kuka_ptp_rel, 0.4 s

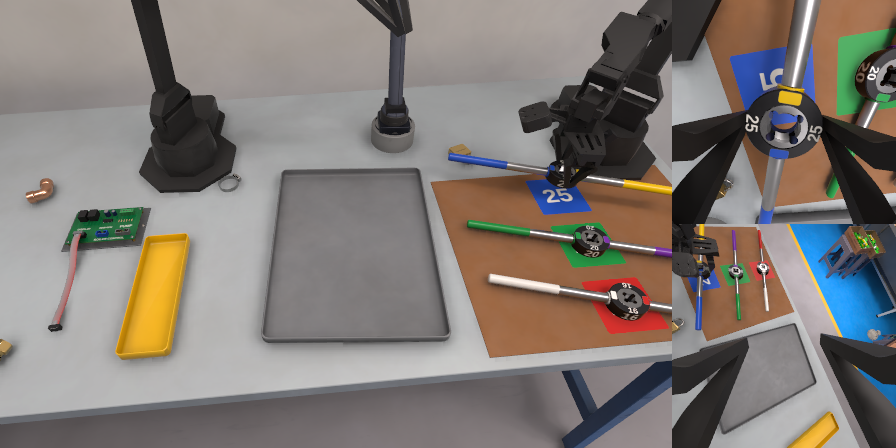R joints 69 6 57 -16 81 168, 284 -49 398, 46 43 -78, 89 -29 36, 66. L joints 49 -18 139 -2 58 -48, 208 306 72, 2 1 -100, 99 -14 2, 59. Camera 839 -132 647, -67 -1 -75, 2 100 -2

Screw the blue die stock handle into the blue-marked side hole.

L: PTP_REL {A1 -0.90, A2 0.40, A3 4.21, A4 -0.20, A5 -4.81, A6 -0.40}
L: GRIP(49.4)
